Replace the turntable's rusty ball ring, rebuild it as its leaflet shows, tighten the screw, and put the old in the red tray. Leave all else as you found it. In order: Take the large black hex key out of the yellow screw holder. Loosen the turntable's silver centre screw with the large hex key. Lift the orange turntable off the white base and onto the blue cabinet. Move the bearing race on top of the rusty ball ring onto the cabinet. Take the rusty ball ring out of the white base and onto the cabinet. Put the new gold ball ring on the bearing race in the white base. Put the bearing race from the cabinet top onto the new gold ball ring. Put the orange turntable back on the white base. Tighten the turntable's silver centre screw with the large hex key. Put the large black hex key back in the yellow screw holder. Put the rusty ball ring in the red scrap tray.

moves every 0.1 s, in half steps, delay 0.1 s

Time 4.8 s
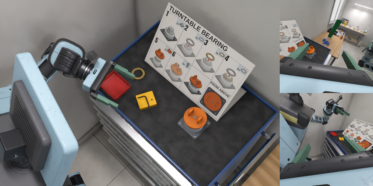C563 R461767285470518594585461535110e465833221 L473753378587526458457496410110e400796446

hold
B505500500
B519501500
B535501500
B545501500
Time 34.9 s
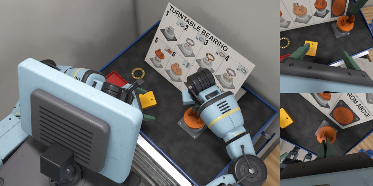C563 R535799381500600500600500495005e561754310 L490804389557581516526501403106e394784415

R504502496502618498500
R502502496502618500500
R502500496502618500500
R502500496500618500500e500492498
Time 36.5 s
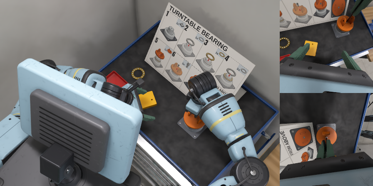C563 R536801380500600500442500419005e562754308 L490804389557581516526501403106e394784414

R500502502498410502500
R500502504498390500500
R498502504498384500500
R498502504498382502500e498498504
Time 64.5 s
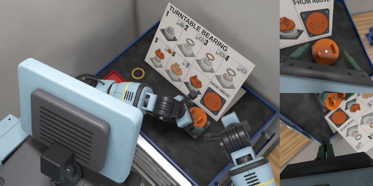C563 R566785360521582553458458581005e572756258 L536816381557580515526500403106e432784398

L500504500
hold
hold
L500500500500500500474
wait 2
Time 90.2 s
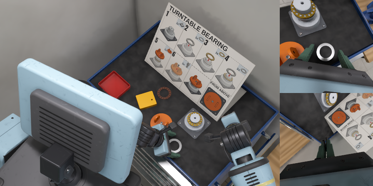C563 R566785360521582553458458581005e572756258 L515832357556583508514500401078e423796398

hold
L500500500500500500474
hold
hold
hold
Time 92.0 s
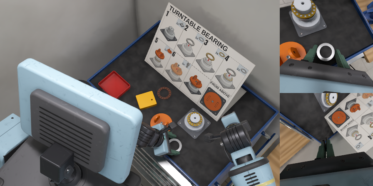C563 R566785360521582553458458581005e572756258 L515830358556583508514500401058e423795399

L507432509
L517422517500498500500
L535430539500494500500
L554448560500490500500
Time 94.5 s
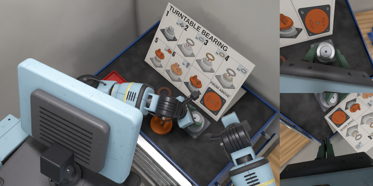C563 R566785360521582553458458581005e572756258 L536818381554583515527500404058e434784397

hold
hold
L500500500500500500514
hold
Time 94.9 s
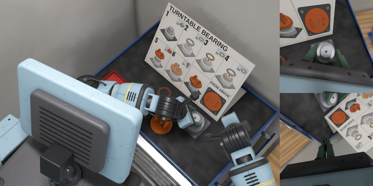C563 R566785360521582553458458581005e572756258 L536819381554583515527500404058e434784396

hold
hold
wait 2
L498482500500500500533
L490466499
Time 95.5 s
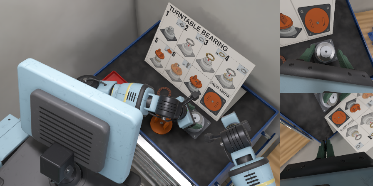C563 R566785360521582553458458581005e572756258 L536819381554583515527500404072e434784396

L458470499500498500500
L426486498500496500500
L406498497500494500500
L398500496500494502500
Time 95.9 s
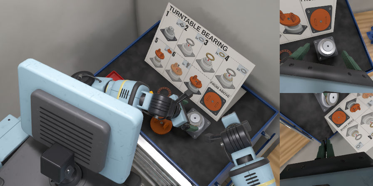C563 R566785360521582554458458581005e572756258 L528813381554583516528500404105e428783401

L396502496500494502500
L404506497500494502500
L430518497
L458528497500498502500
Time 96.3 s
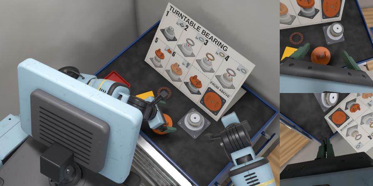C563 R566785360521582554458458581005e572756258 L506813380553583519533500405105e413786408

L480528498
L494522500
L500514500
L500508500
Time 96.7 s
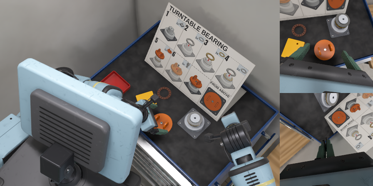C563 R566785360521582553458458581005e572756258 L500819380552583519533501406105e408790409

hold
hold
hold
L504516502
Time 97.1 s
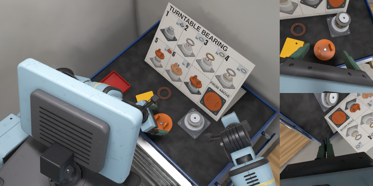C563 R566785360521582553458458581005e572756258 L500820380552583519533501406105e408790409

L508532505
L508542507
L508542507
L504536504500498500500
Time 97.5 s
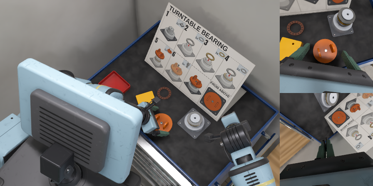C563 R566785360521582553458458581005e572756258 L502828381552583519533501406105e407794407

L502526500
hold
L500504500
hold
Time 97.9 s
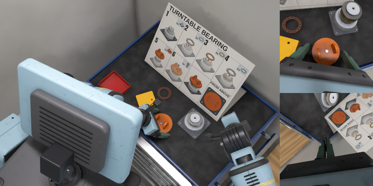C563 R566785360521582553458458581005e572756258 L502831381552583519534501406105e407796407

hold
L500500500500500500474
hold
hold
hold
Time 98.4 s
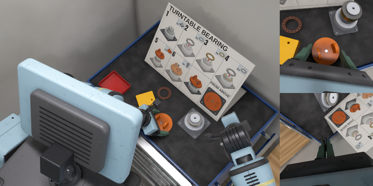C563 R566785360521582553458458581005e572756258 L502831381552583519534501406088e407796407

hold
hold
L500478500
L502452500e509472511
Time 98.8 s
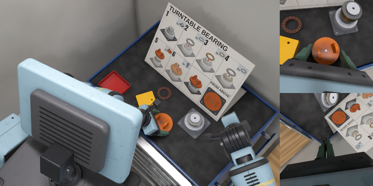C563 R566785360521582553458458581005e572756258 L502831381552583519534501406088e407796407

L512428501500502500500e521458512
L526422498e534454507
L554430498500504500500
L582446498500506500500
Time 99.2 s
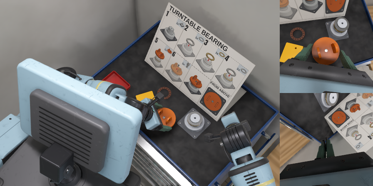C563 R566784360521582554458458581005e572756258 L508814381552583519533501405088e414786408

L598472499500506500500
L604488500500506498500
L592500499500506498500
L572504499500506498500
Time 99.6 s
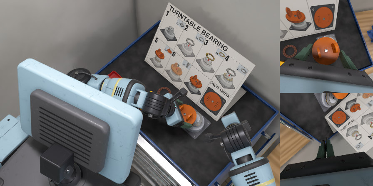C563 R566785360521582553459458581005e572756258 L527811381553583516529500404088e427781402

L542510501
L518514501
L504514500
L500508500
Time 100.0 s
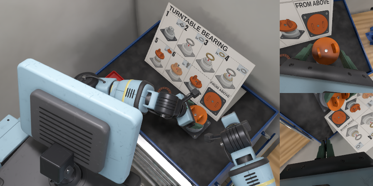C563 R566785360521582553458458581005e572756258 L535813381554583515527500404088e434781397

hold
hold
hold
L500504502
L500508502
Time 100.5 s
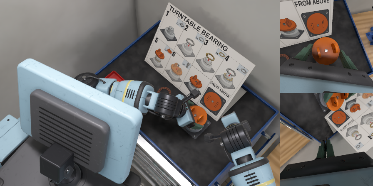C563 R566785360521582553458458581005e572756258 L535814381554583515527500404088e434781397

L500510502
L500512500
L500510500
L500508500
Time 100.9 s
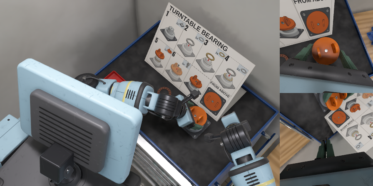C563 R566785360521582553458458581005e572756258 L535816381554583515527500404088e434782397

L500506500
L500508500
L500506500
hold
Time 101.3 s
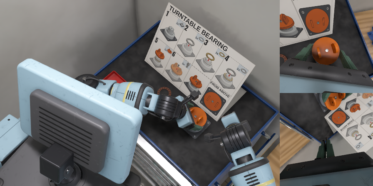C563 R566785360521582553458458581005e572756258 L535817381554583515527500404088e433783397

hold
L500502500500500500514
hold
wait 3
L500500502
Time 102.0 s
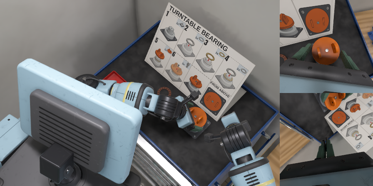C563 R566785360521582553459458581005e572756258 L535818381554583515527500404102e433783397

hold
hold
L500496498500500500504
L500482498
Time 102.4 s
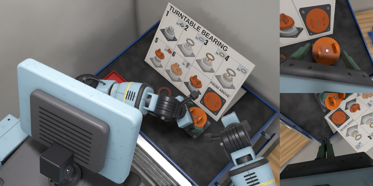C563 R566785360521582553458458581005e572756258 L535818382554583515527500404102e433783397

L498464500
L488450503
L469448506
L443462512500500498500
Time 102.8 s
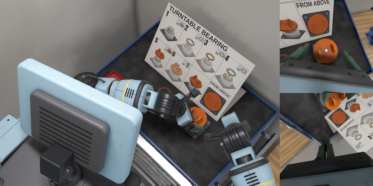C563 R566785360521582554458458581005e572756258 L533810382554583515527500404106e432779400

L419484516
L406496519500500498500
R496500502498498498500 L406498519500500498500
R481500511488488495500 L406498519500500498500
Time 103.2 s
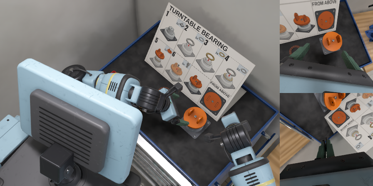C563 R566785360521582553458458581005e572756258 L518806384555582515527500404106e421780407

R460500521475474492500 L406500517500500498500
R435502537461456489500 L410500517
R416504548451442488500 L418500518500500500500
R408504551446432492500 L437500513500500500500
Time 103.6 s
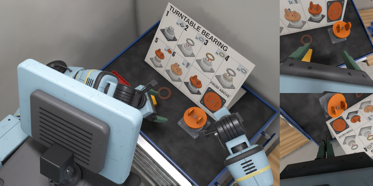C563 R558785365516589543441474577005e573753271 L499805388557581516527500404106e402783413

R408506551448430498500 L459500509
R420510544456436503500 L480500502
R437514535463446505500e459486595 L494502500500500500500
R464516523475462506500
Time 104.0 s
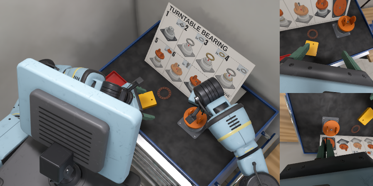C563 R539786376505599513410499543005e566749300 L489805390557581516527500404106e393783415

R487516511488478505500
R500514504494488504500
R500508502
R500502500500498500500
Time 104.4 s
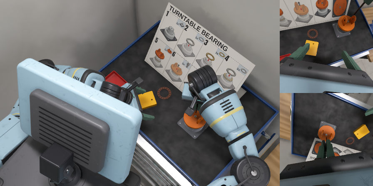C563 R534790379499600500403499523005e562749309 L489805390557581516527500404106e392783415

R500500500
hold
hold
R500520500
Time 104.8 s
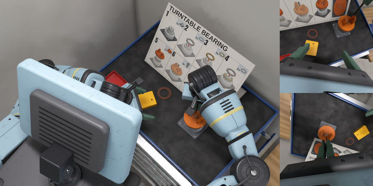C563 R534790379499600500403499523005e562749309 L489805390557581516527500404106e392783415

R502538502
R502538502498500500500
R502526502
R500516500 L500498500
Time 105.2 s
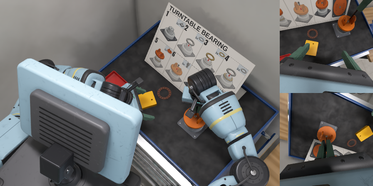C563 R534797379500600500403500523005e562752309 L489805390557581516527500404106e392783415

R500510500
hold
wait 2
R500502500
R500504500
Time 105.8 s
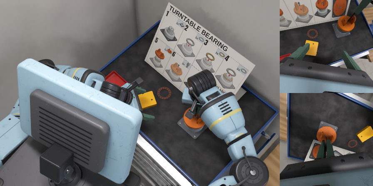C563 R534798380500600500403500523005e562753309 L489805390557581516527500404106e392783415

R500506500
R500506500
R500508500
R500510500
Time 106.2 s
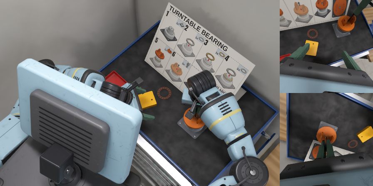C563 R534799379500600500403500523005e562754309 L489805390557581516527500404106e392783415

hold
hold
hold
R498504502502546500500
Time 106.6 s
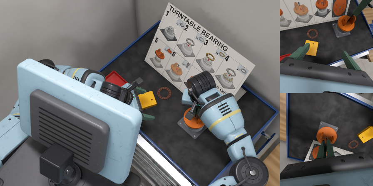C563 R534800379500600500403500523005e562754309 L489805390557581516527500404106e392783415

R496504502502594500500
R496504504502614500500
R498504504502616500500e500494502
R498504504502618500500
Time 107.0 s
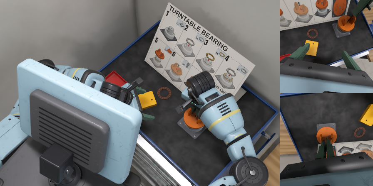C563 R534800380500600500428500570005e562754309 L489805390557581516527500404106e392783415

R498504504504616500500
R500504504502616498500
R500504506502616500500
R502504504502616500500
